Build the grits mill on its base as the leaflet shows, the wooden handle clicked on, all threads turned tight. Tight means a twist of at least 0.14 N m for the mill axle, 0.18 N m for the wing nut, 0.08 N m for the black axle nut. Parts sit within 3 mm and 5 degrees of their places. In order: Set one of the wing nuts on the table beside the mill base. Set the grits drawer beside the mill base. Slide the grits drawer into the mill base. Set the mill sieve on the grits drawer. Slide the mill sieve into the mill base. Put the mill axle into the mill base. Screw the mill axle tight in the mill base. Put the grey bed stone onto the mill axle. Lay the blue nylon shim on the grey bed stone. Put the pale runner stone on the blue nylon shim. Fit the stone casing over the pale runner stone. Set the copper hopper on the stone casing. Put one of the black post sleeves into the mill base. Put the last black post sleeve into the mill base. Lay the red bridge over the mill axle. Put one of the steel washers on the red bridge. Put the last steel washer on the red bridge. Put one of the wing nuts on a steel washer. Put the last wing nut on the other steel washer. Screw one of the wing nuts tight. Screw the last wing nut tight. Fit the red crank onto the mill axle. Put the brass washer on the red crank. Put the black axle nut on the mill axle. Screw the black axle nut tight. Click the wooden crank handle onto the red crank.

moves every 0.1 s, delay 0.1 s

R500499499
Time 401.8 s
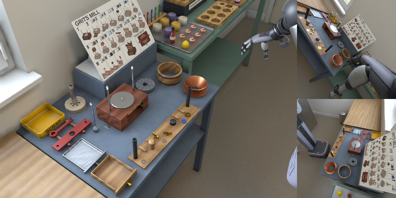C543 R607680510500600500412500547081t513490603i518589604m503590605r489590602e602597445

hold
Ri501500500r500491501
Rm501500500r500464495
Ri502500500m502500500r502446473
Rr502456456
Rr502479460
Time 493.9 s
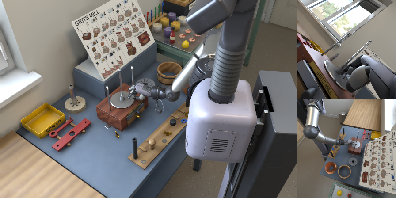C543 R474731501432570519432429520000t518537568i515540604m505537563r492534555e561656500

hold
hold
R495499510
R491499520
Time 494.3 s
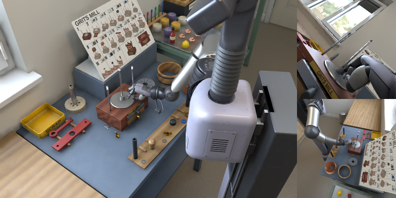C543 R474731502432571519432429520000t518537568i515540604m505537563r492534555e560656500

R487499521
R485500514
R488499502
R492499494
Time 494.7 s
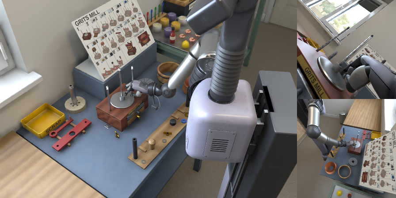C543 R470731507432570519432429520000t518537568i515540604m505537563r492534555e557655501

R496499487
R497499485
R495499482
R492499479
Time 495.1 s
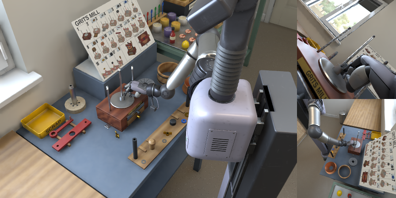C543 R469731506432570520433429520000t518537568i514540604m505537563r492534555e554655502

R489498476
R487498474i500500501
R490498473
R496499484i499504502e503502499
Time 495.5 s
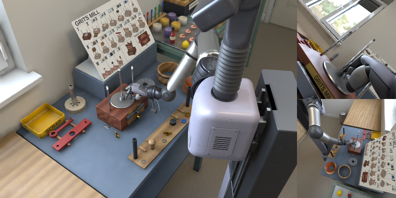C543 R469731501432570520433429520000t518537568i515535603m505537563r492534555e551654503

R511501501i499504501
R522501515i500501500
R517499524500500500500
R506499527i500499500
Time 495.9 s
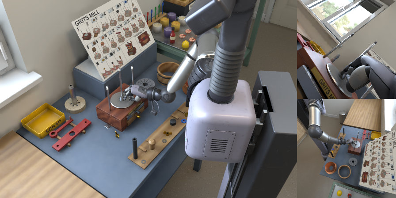C543 R471731501432571519432429520000t518537568i515540604m505537563r492534555e555655502

R493499522
R487500514i500499500
R488500503i500501500
R493499494
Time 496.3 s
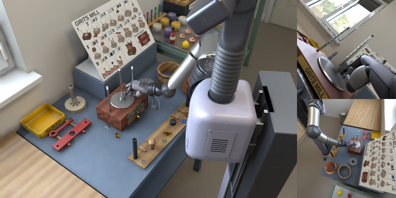C543 R470731507432571519432429520000t518537568i515539604m505537563r492534555e558656501

R496499487
R498499484
R495499482
R492498479
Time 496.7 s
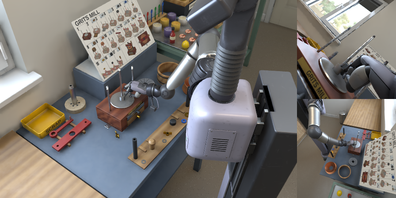C543 R470731506432571521432429520000t518537568i515539604m505537563r492534555e555655502

R489498476i500502501
R487498476i500502501
R490500483i499503501
R502500492i499505502
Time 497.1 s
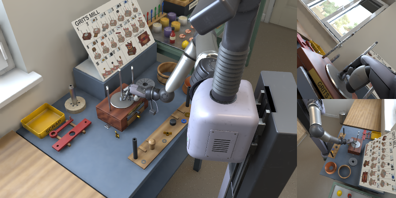C543 R468731499432571520432429520000t518537568i515536603m505536562r492534555e550654503

R513500503i499504501m500501501
R520500513i500502501
R516499523
R506499528
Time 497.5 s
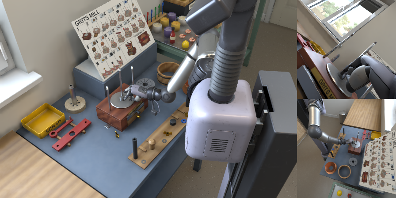C543 R471731500432571520432429520000t518537568i515539604m505537563r492534555e555655502

R494500523
R487500514
R488500502
R492499494
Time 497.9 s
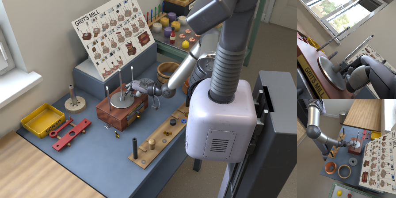C543 R470731507432571519432429520000t518537568i515540605m505537563r492534555e558655501

R496498487
R498499485
R496499482
R492498479
